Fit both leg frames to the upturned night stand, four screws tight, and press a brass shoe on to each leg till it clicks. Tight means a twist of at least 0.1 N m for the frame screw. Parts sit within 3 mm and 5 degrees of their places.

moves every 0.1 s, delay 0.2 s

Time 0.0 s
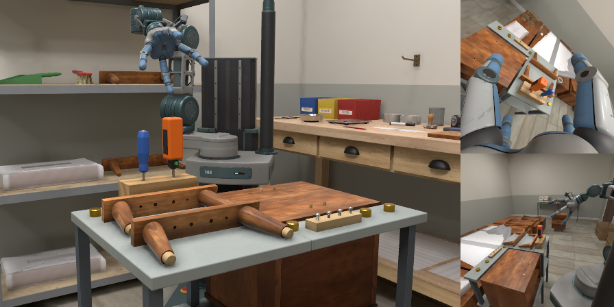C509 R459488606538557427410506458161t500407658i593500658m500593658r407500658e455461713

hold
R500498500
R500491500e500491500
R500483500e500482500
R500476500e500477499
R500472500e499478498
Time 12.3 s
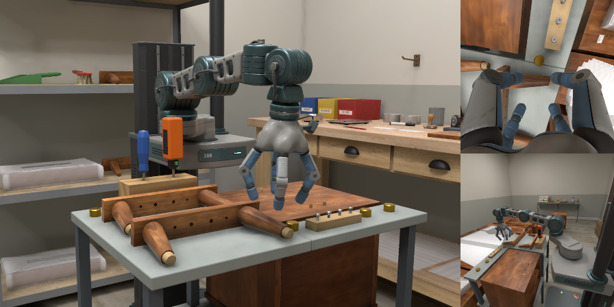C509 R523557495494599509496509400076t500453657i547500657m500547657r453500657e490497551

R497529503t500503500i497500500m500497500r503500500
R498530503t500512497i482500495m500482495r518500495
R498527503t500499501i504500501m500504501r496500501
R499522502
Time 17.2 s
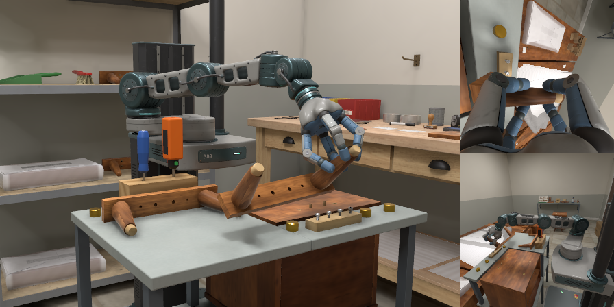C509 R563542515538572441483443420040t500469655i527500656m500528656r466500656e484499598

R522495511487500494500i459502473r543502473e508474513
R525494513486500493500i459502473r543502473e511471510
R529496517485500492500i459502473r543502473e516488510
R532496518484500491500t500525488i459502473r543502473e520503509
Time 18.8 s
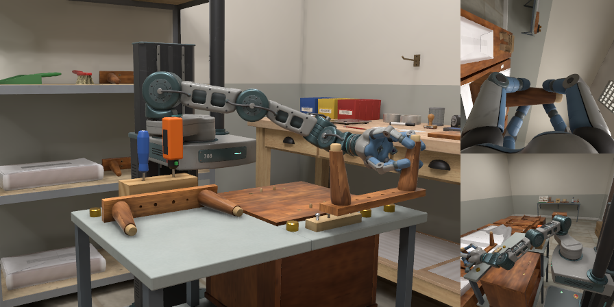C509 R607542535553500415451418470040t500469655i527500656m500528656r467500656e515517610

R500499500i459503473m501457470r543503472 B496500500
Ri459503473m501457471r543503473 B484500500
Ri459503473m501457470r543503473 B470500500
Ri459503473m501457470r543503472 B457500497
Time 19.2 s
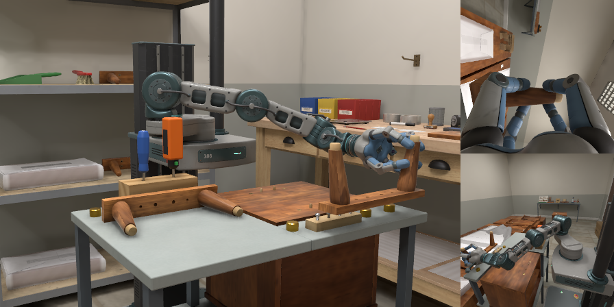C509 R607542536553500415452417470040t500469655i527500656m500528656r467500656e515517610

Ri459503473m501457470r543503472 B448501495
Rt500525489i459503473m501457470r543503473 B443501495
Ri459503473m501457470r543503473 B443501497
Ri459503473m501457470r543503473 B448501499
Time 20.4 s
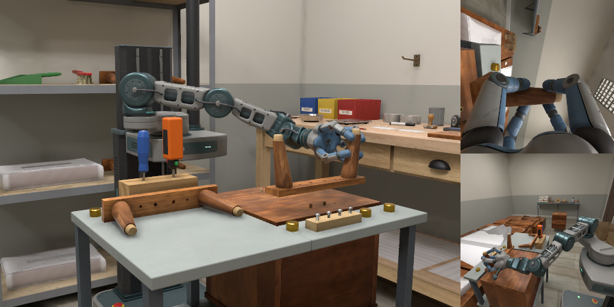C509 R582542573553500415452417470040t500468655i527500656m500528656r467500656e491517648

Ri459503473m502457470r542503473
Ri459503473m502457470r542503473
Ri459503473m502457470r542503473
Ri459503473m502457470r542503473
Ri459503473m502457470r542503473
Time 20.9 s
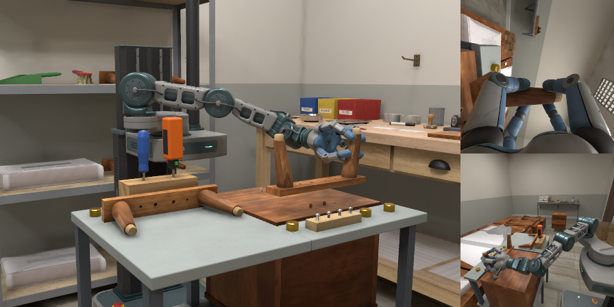C509 R582542573553500415452417470040t500468655i527500656m500528656r467500656e491517648

R500500500i459503473m502457470r542503473 B500500500
R500504500i459503473m502457470r542503473
R500509500i459503473m502457470r542503473
R500511499499501501500i459503473m502457470r542503473
R499511499t500524489i459503473m502457470r542503473
R500512500i459503473m502457470r542503473
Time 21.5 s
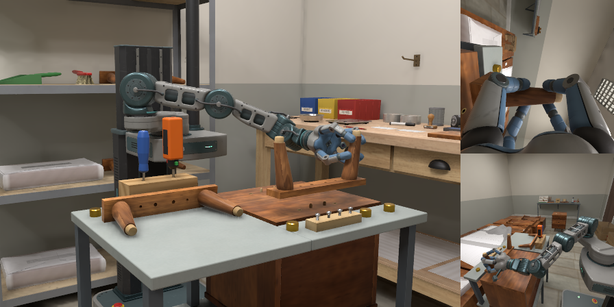C509 R583544573553500415452417470040t500468655i527500656m500528656r467500656e491518648

R500512500i459503473m502457470r542503473
R500512500i459503473m502457470r542503473
R499512500i459503473m502457470r542503473
R499512500i459503473m502457470r542503473
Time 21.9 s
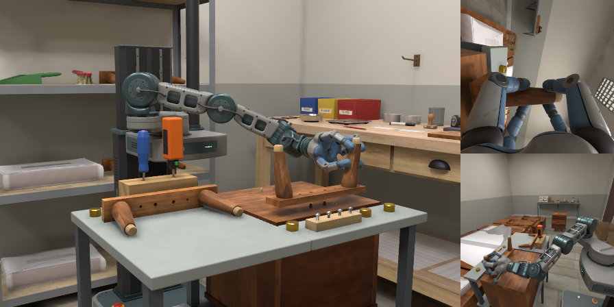C509 R583549573552500415452417471040t500468655i527500656m500528656r467500656e493522647

R500510500i459503473m502457470r542503473
R500506500i459503473m502457470r542503473
Ri459503473m502457469r542503473
Ri459503473m502457469r542503473
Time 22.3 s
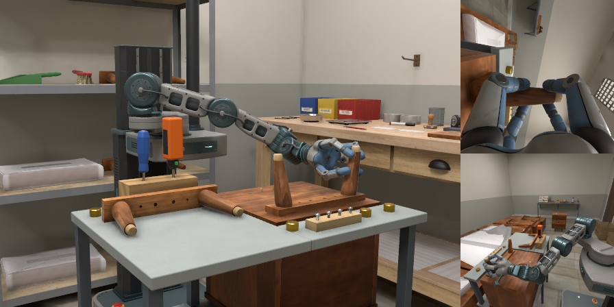C509 R582554573552500415452417471040t500468655i527500656m500528656r467500656e494525647

Ri459503473m502457469r542503473
Ri459503473m502457469r542503473
R500502501500500500500t500513495i477502489m501476487r523502489
Rt500501500i499500500m500500501r500500499
Rt500498500i502500500m500502500r498500500
R500502500t500496500i504500500m500504500r497500500
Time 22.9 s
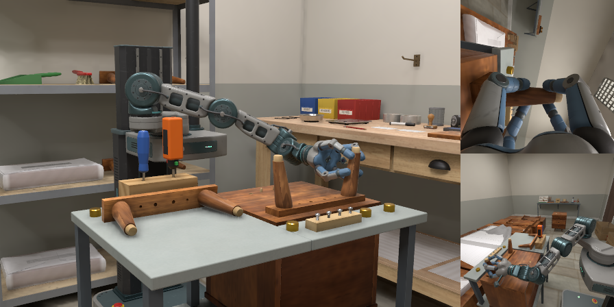C509 R582554573552499415451418471041t500468655i528500656m500528656r467500656e494526647

Rt500489500i515500500m500514499r490500500
Rt500484501i520500500m500519499r486500500
R496500507t500487502i515500501m500515500r487500501
R488500518t500496502i507500501m500507501r496500501
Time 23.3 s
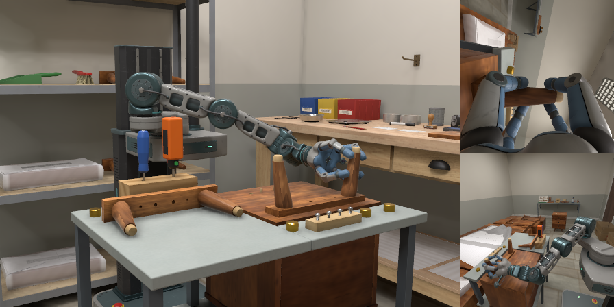C509 R582555573552500415452417471053t500462655i534500657m500534657r461500656e494526647

R482499525t500501501m500501501
R478499524
R471499513
R461497499
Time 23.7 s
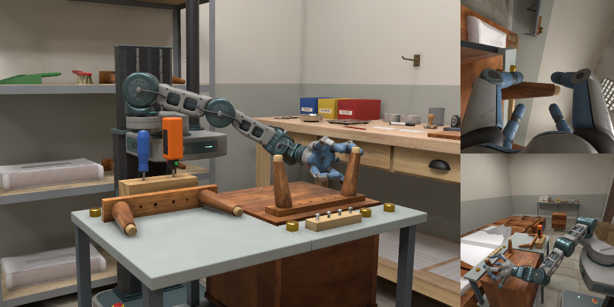C509 R578555579553500415452417471078t500452658i548500658m500548657r451500657e490525651

R455494487502501501500e476466504
R456494480506500504500e485445496
R461494478510500507500
R465494478513500509500e488434484
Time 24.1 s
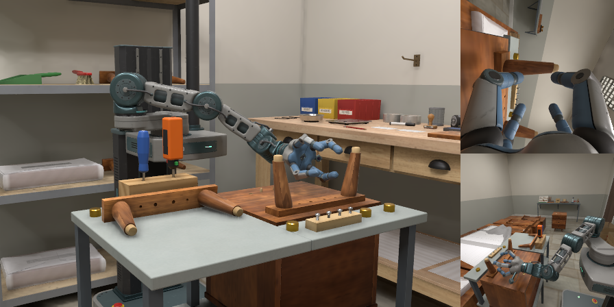C509 R563554581552501415452417470077t500452658i548500658m500548657r452500657e480517656

R468495480516500510500e489434479
R473496481517500511500e486438477
R474495482517501511500e485444476
R476495483517500511500e481451476
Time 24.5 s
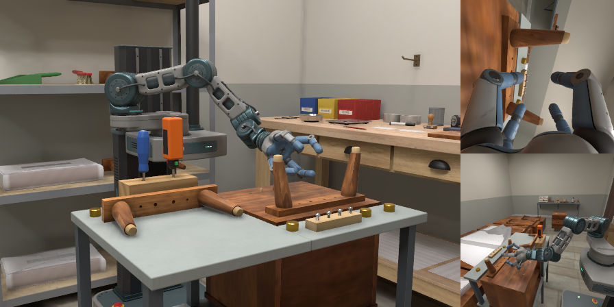C509 R548552573551521417461419456076t500452658i548500658m500548658r452500657e475490650

R478496483517500511500e476461479
R478496484517500511500
R479496484517500511500
R481497484516500511500
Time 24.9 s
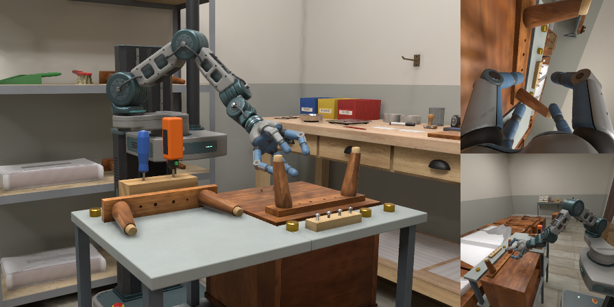C509 R537551566546548425473427437076t500452658i548500658m500548658r452500657e466470641

R481497483516500511500
R480497484517499511500
R480497484517499510500
R480498484516500510500
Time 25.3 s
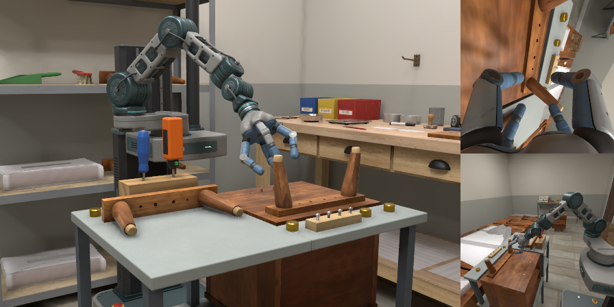C509 R528551560537570439483441421076t500452658i548500658m500548658r452500657e458463634

R480499483516500511500
R480499483516500511500
R479500482516500511500
R478500482516500511500
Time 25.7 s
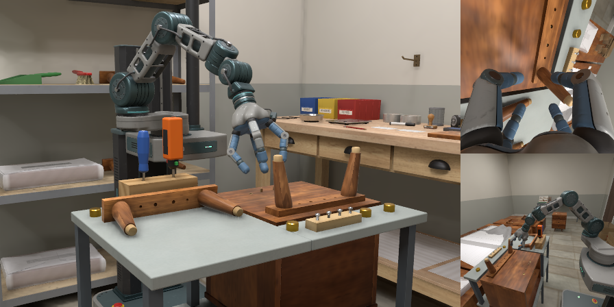C509 R519550554526587458491459409076t500452658i548500658m500548658r452500657e455461625

R478501481517500511500
R477503480517500511500
R476505480516500510500e511524466
R476508480515500510500
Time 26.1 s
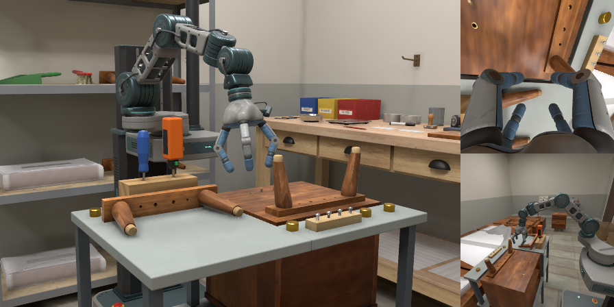C509 R510550547512597481496481402076t500452658i548500658m500548658r452500657e458465613

R478511482513501509500
R485514488510501507500
R492513494506500505500
R496507498
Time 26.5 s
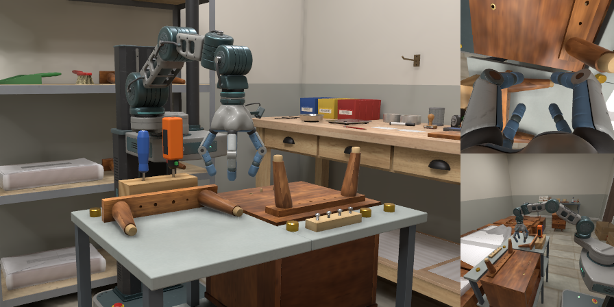C509 R499553540498600503497503400076t500452658i548500658m500548658r452500657e463475599

hold
hold
hold
R499511499t500503500i496500500m500496500r504500500
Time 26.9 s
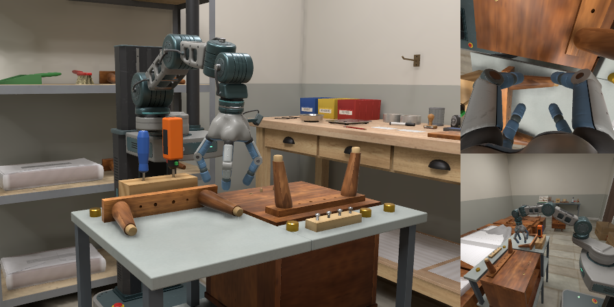C509 R497557539494599509497509400076t500452658i548500658m500548658r452500657e466480595

R498522499t500509498i487500497m500487497r512500497
R497529500t500503500i497500500m500497500r503500500
R497529502t500512497i483500495m500483495r517500495
R498527503t500497501i504500501m500504501r496500501
